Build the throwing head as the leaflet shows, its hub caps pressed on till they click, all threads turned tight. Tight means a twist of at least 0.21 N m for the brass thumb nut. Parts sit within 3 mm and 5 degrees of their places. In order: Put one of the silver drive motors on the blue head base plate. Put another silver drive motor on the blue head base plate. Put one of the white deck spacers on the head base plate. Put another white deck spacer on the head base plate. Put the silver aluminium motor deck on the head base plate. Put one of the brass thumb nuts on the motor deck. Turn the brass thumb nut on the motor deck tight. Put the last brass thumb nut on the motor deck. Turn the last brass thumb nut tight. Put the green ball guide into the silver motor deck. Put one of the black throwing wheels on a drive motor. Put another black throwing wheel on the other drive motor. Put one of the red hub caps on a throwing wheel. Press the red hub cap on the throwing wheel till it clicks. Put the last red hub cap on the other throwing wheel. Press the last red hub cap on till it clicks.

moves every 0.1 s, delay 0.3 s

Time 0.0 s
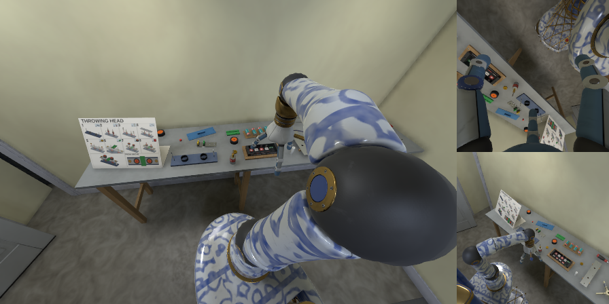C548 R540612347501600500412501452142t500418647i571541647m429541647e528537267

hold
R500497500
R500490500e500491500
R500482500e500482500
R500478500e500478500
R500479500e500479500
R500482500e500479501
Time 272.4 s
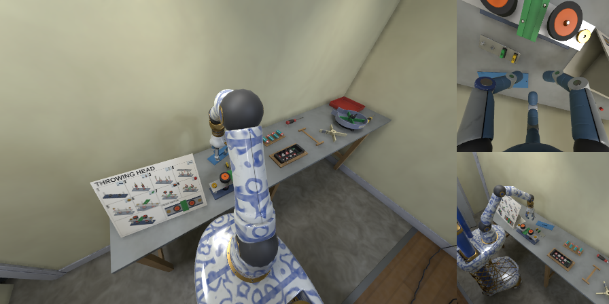C548 R483660391501600499406500465039t500472646i524514646m476514646e503552324

R448502518500484501500
R450502518501485501500
R454501516501486501500
R461501514501488501500
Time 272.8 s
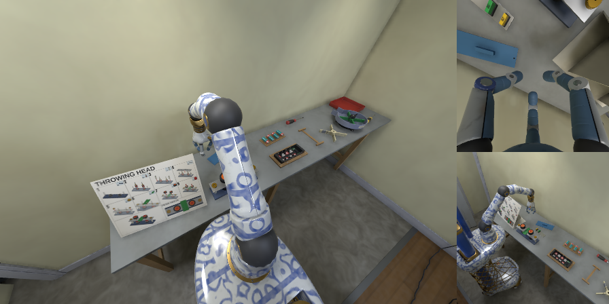C548 R461661399501600499418500443040t500472646i524514646m476514646e493560332

R471501510501491501500
R481501507501494500500
R489500504
R495500502500499501500
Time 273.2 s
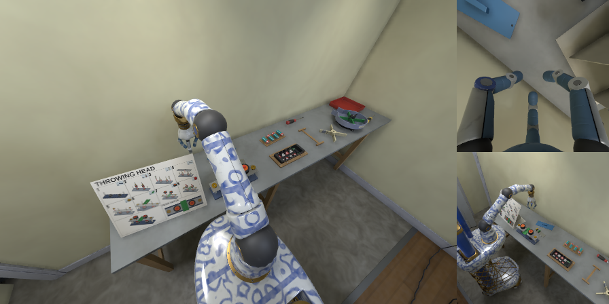C548 R442662406500600500430500428040t500472646i524514646m476514646e484573339

hold
hold
hold
hold
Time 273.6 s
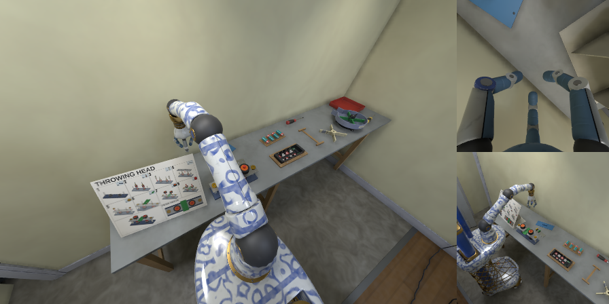C548 R438662407500600500434500425040t500472646i524514646m476514646e480578341

B500503500
B500510500
B500517500
B500524500
B500531500
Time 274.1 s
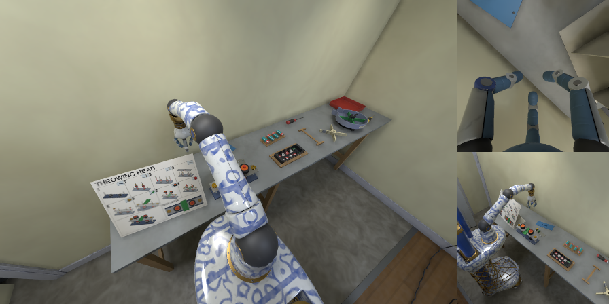C548 R437662407499600500433500425040t500472646i524514646m476514646e480578341

B500537500
B499542500
B499546500
B500548500
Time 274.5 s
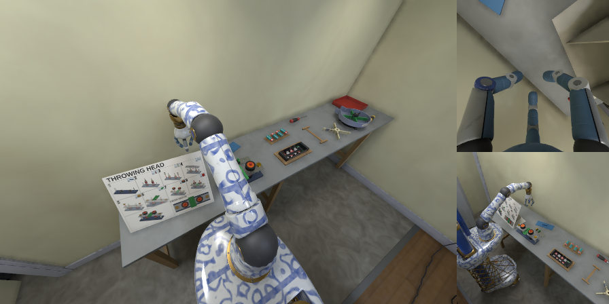C548 R437662407499600500433500425040t500472646i524514646m476514646e480578341

B500551500
B500553499
B500554499
B500553500
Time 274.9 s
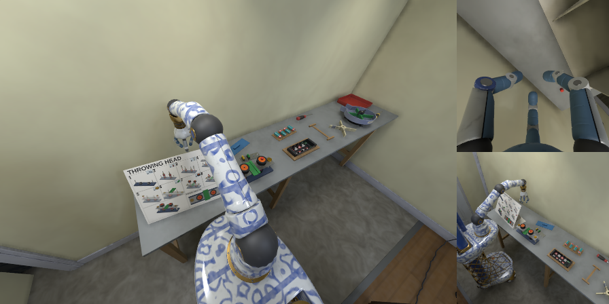C548 R438662407500600500434500425040t500472646i524514646m476514646e483578342

B499550500
B499547500
B500544500
B500538500
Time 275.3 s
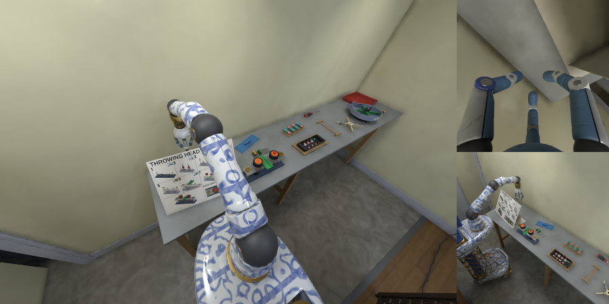C548 R438662407500600500434500425040t500472646i524514646m476514646e483578342

B500533500
B500527500
B500520500
B500512500
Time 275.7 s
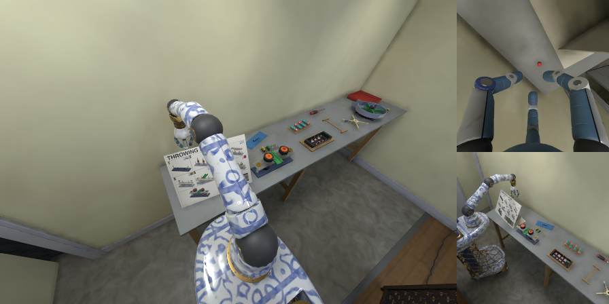C548 R438662407500600500434500425040t500472646i524514646m476514646e481578341

B500505500
hold
hold
R500504500
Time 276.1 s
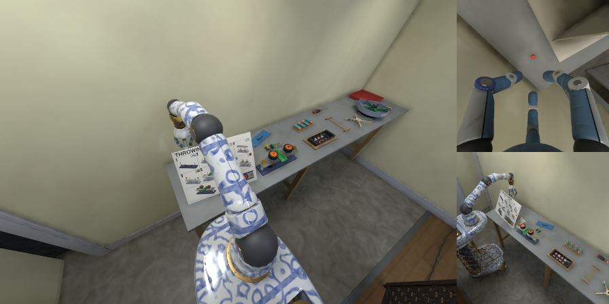C548 R438662407500600500434500425040t500472646i524514646m476514646e481578341

R500510499
R501519500
R501527500
R500537500
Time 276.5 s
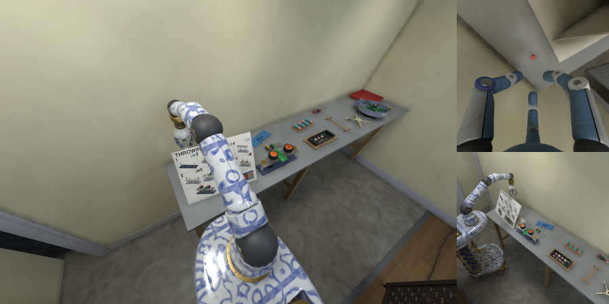C548 R438663407500600500434500425040t500472646i524514646m476514646e480578341

R500543500
R500541500
R500536500
R500527500
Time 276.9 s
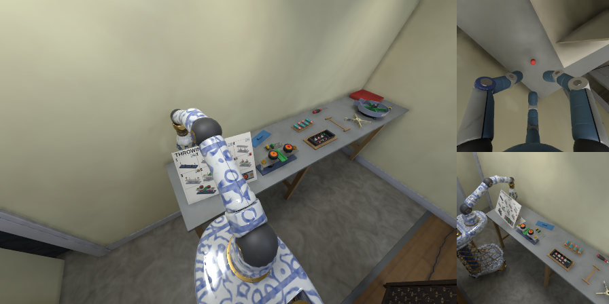C548 R438677407500600500434500425040t500472646i524514646m476514646e479582343

R500518500
R500510500
R500505500
hold
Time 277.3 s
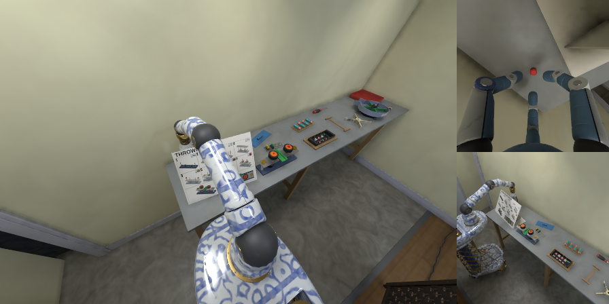C548 R438691407500600500434500425040t500472646i524514646m476514646e478590346

hold
hold
R500505499
R499511499t500502500i498499500m501499500
R499516500t500505500i496498500m503498500
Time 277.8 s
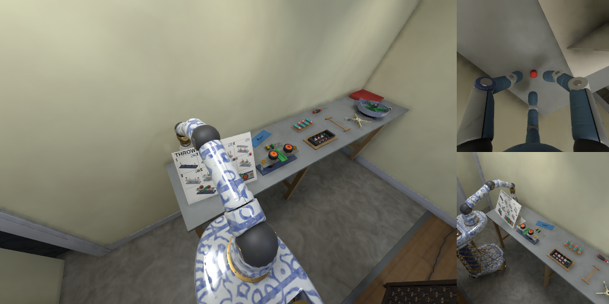C548 R438694407500600500434500425040t500472646i524514646m476514646e477592347

R499518500
R500514499t500504500i496498500m503498500
R500507500t500501500i499499500m501500500
R500503500t500504498i495497498m505497498
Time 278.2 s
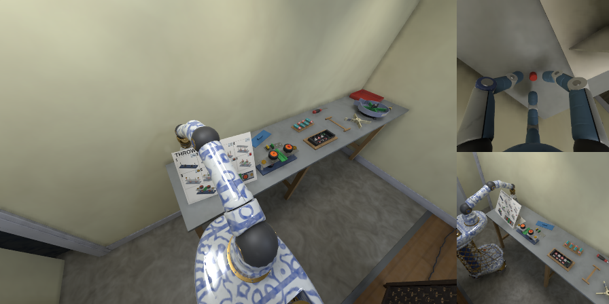C548 R438698407500600500434500425036t500474646i523513646m477513646e477595348

R500501500t500501500i499499500m501500500
Rt500501500i498499500m501499500
Rt500503499i495497498m504498499
Rt500503501i497499501m502499501
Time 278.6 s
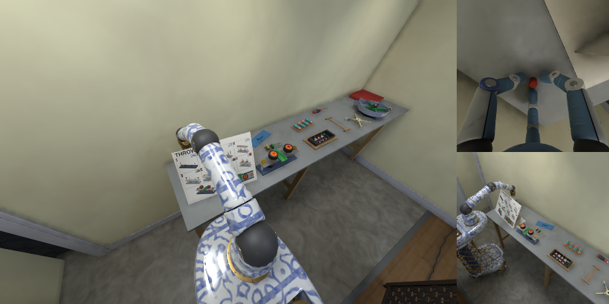C548 R437702407500600500434500425028t500478646i519511646m480512646e476597348

Rt500503501i498499501m502499501
Rt500503501i498499501m502499501
Rt500505500i496498500m503498500
Rt500505500i496498500m504498500
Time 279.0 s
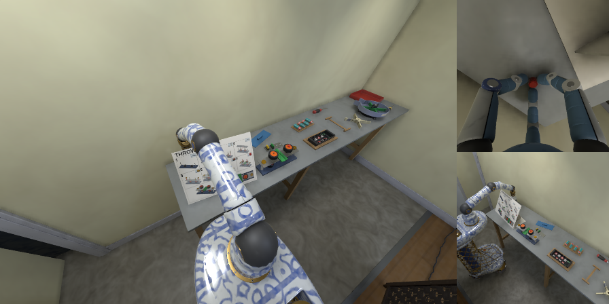C548 R437702407500600500434500425021t500482646i515509646m483510646e476597348

Rt500505500i496498500m504498500
Rt500501500i500499500m501500500
Rt500503498i496497497m504497497
Rt500506496i491495495m508495495
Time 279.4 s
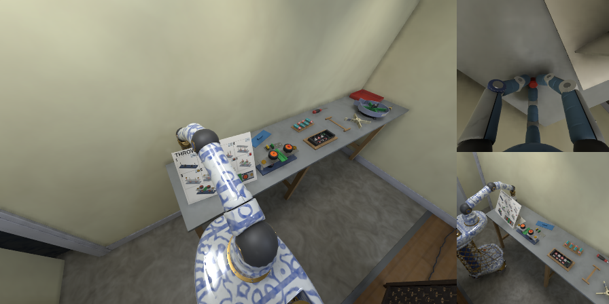C548 R437702407500600500434500425014t500487647i512508647m485509647e476597348

Rt500507496i490494495m509494495
Rm508495496
Ri492495496
hold
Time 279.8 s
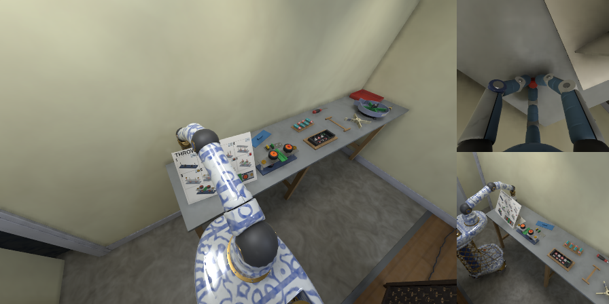C548 R437702407500600500434500425011t500487646i511507646m487508646e476597348

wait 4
R500500500
hold
hold
hold
R500494500
R500487500
R500475499
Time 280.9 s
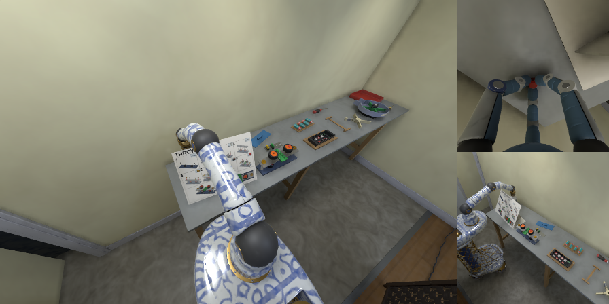C548 R437702407500600500434500425011t500487646i511506646m486508646e476597348

R500464499
R500454500
R500448500
R501445499
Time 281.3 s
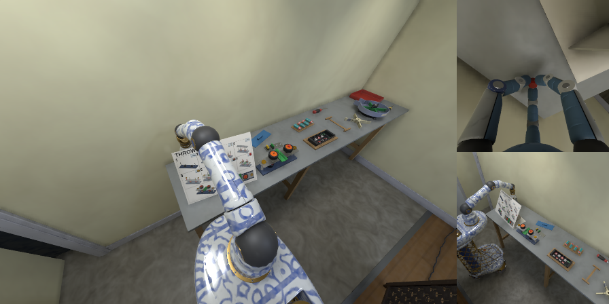C548 R437696407500600500434500425011t500487646i511506646m486508646e477593347

R501445499
R500445500
R500446500
R502446500
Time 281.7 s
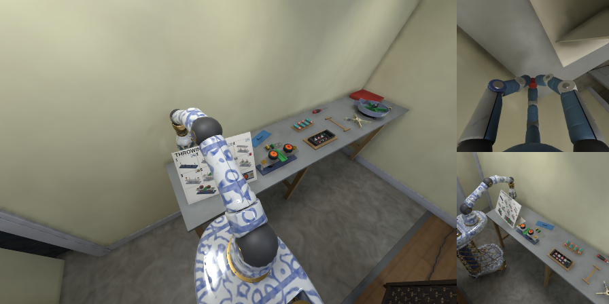C548 R437671407499600500434500425011t500487646i511506646m486508646e480582343

R505447500499501499500
R514450499499503499500
R525456499500506500500
R538467499500509500500
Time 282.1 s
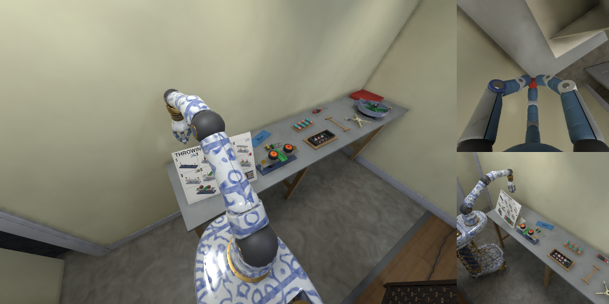C548 R438647407500600500433500426011t500487646i511506646m486508646e482574339

R548478499499511500500
R553489499499513500500
R554496499500513500500
R555499499500513499500
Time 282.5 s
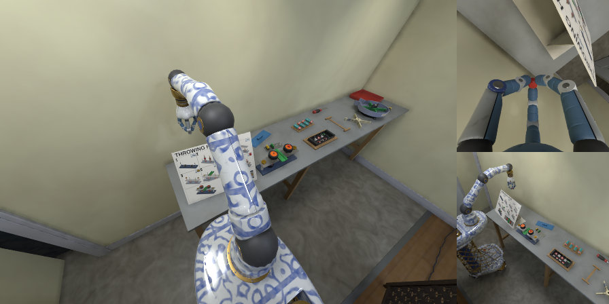C548 R448631407500600500427500432011t500487646i511506646m486508646e488565335

R554500499499513499500
R554500500499512500500e517489490
R555500500500512500500
R554500499500512499500
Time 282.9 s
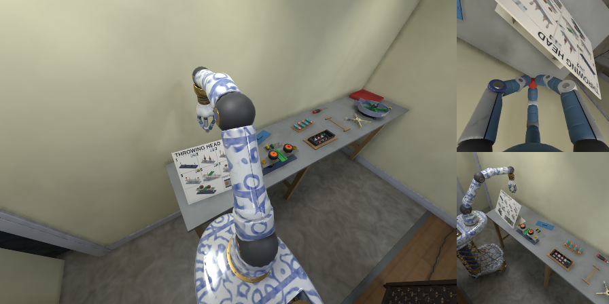C548 R472628406500600500415500447011t500487646i511506646m486508646e500556329

R554500499500511499500
R555500499500510499500
R555499499500510499500
R554500499500510500500i491496495
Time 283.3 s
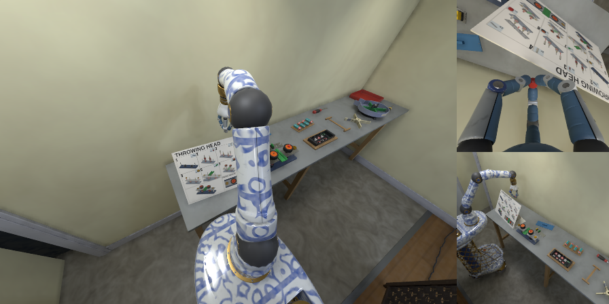C548 R499628405500600500406500466011t500487646i511506646m486508646e508552325

R554500499500509500500
R555500499500509499500
R554500500500508499500
R554502500500508500500
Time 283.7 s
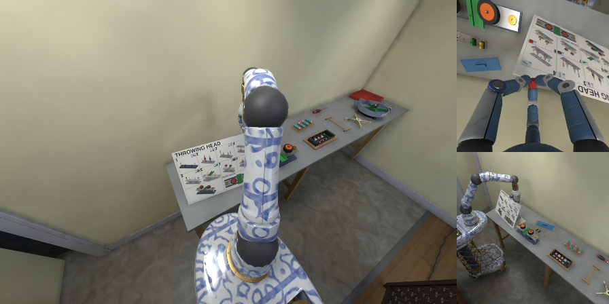C548 R523628404499600500402499481011t500487646i511507646m486508646e516550324

R554506499500508500500
R549517499500507499500
R542527500500507499500
R531539500500505500500
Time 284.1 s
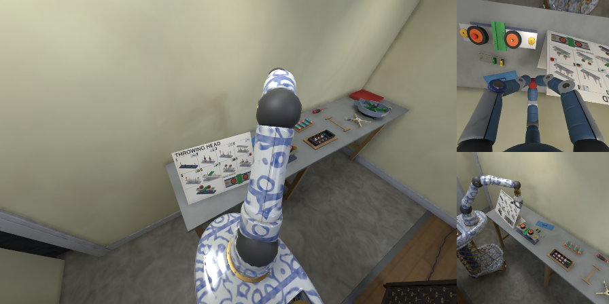C548 R548629404499600500400499493011t500487646i510507646m486507646e524552326

R520547500500503500500
R509549500
R502546500i493495496m509496496
R500536500501500499500
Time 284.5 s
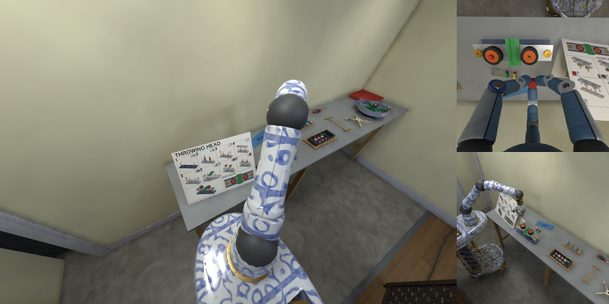C548 R563640403499600500400499501011t500487646i510507646m486507646e532557331

R500524500
R499514499
R499507500
R500503500
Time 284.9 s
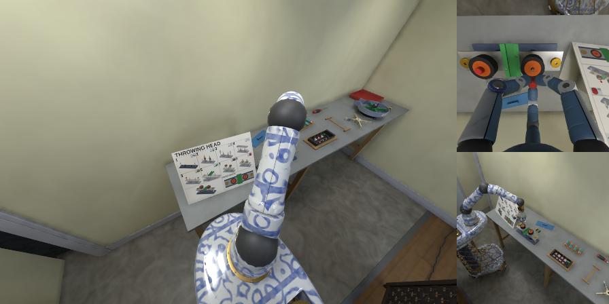C548 R566660403500600500400500503011t500487646i511506646m486508646e534563336

hold
hold
hold
hold
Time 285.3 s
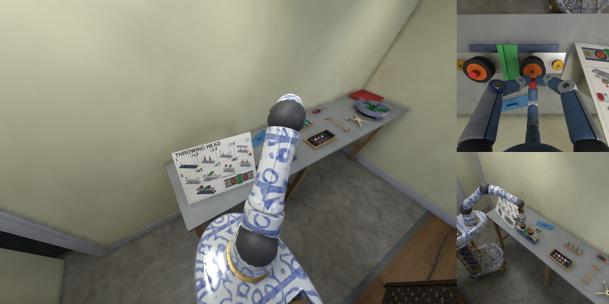C548 R565664403500600500400500503011t500487646i511506646m486508646e535564337

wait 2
R500501500
R500503499
R501505498
R501505498
R501505498
R501505498
R501505499
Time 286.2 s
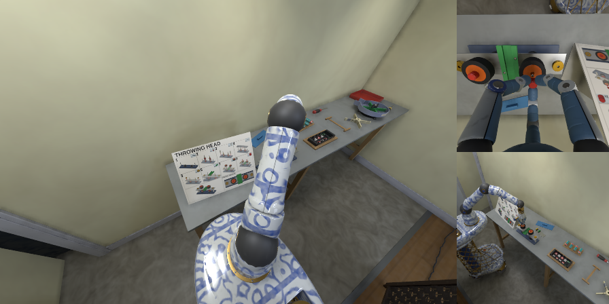C548 R566666403500600500400500503011t500488646i511506646m486508646e535564337

R501505500
R500505500
R500505500
R500505500
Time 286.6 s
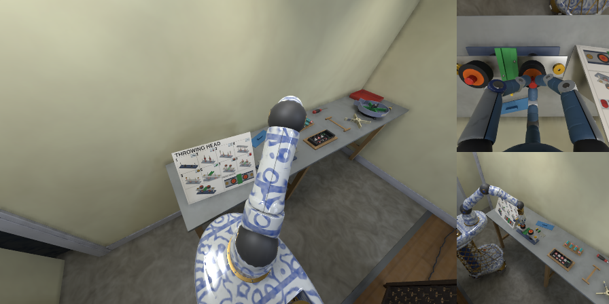C548 R566668402500600500400500502011t500487646i511506646m486508646e535565337

R500505500
R500503499
hold
hold
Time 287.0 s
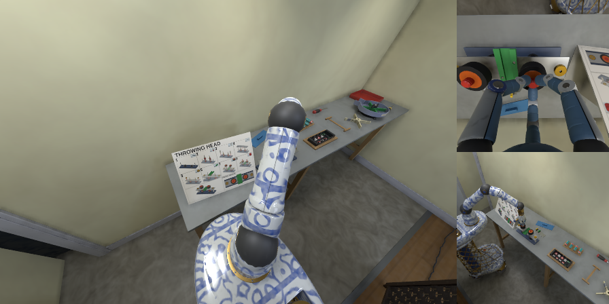C548 R566670402500600500400500502011t500488646i511506646m486508646e536566338

Rt500505498i494497497m506496497
Rt500502499i498499499m502499499
Rt500499500i501500500m500501500
Rt500499500i501500500m499501500
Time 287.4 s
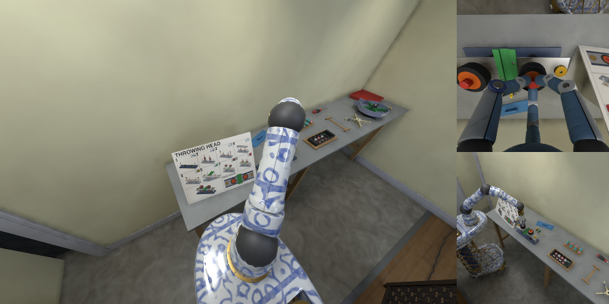C548 R566671402500600500400500502011t500488646i511506646m486508646e536566338

R500501500t500498500i502501500m499501500
Rt500497500i502501500m498501500
Ri502501500
R500500500t500498500i502501500
R500499500t500498500i502501500m501500500
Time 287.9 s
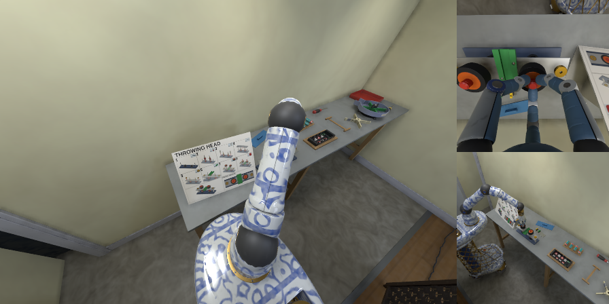C548 R566671402500600500400500503015t500486646i512507646m484509646e536566338

R500493501i502501500
R499487502t500502500i499499500m502499500
R499489501t500504500i497498500m504498500
R500495501m504498500
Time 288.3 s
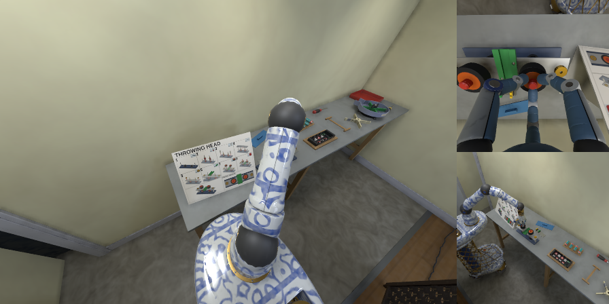C548 R566671402500600500400500503019t500483646i514509646m483510646e536566338

Rt500504500i497498500m504497500
Rt500504500i497498500m504497500
Rt500504500i497498500m504497500
Rt500504500i496498500m504498500
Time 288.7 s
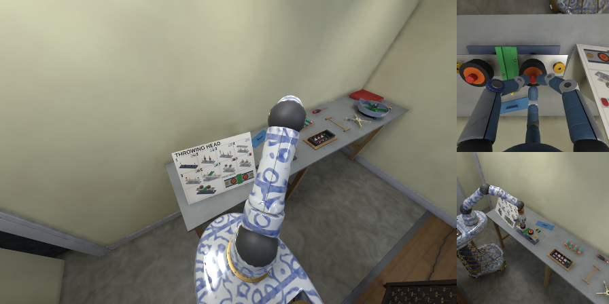C548 R566667403500600500400500503013t500486646i512507646m487508646e535565337

R500501500t500504500i496498500m504498500
R500502500t500504500i496498500m504498500
R500503500t500504500i496498500m504497500
R500504500t500501500i499499499m502499499
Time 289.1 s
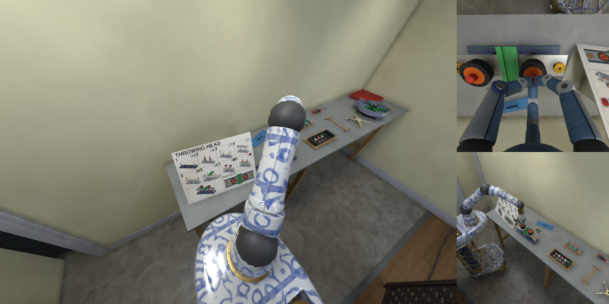C548 R566667403500600500400500503003t500491646i509505646m492505647e535565337

R500506499t500505497i493495495m508495495
R500507500
R500509500i492495495m509495494
R500510500
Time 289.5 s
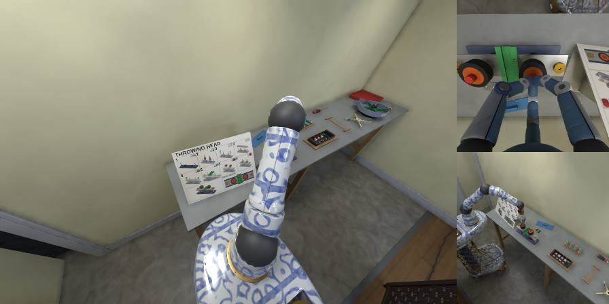C548 R566668403500600500400500503001t500493647i508505647m493504648e536565338

R500511499t500505497i490494494m509494494
R500512499t500504498i492495495m508494495
hold
R499511500
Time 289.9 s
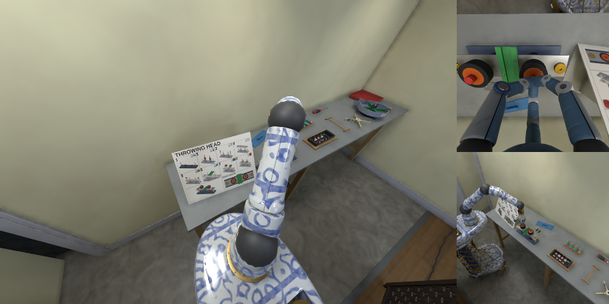C548 R566668403500600501400500503001t500494646i508505647m492505647e536566338

hold
hold
hold
hold
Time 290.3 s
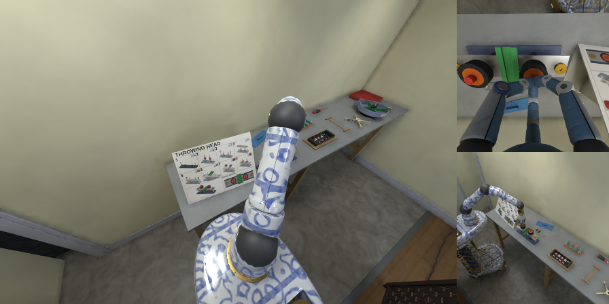C548 R566669403500600501400500503001t500494645i509506646m492505647e536566339

hold
hold
R499512499
R499514499
R499515500
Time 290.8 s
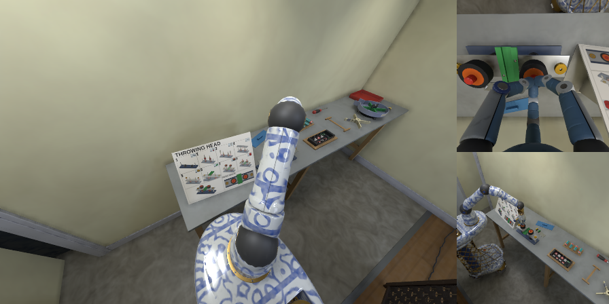C548 R566669403501600501400501503001t500494645i509506646m492505647e536566339

R499515500
hold
hold
R499517500
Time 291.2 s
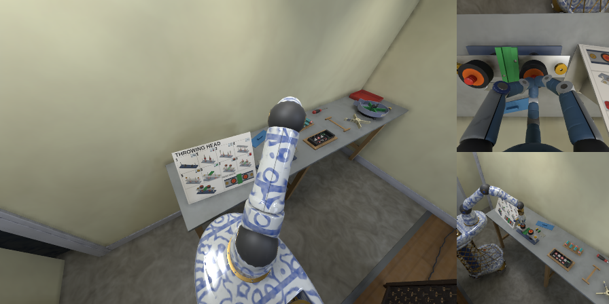C548 R566669404501600501400501503001t500494645i508506646m492506647e536566339

R499518500
R498520500
R498521500
hold
R498522500498500501500
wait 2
R499514500i492494496
R499506499t500503500m508494496
R499500499t500498501i496496498m504496498
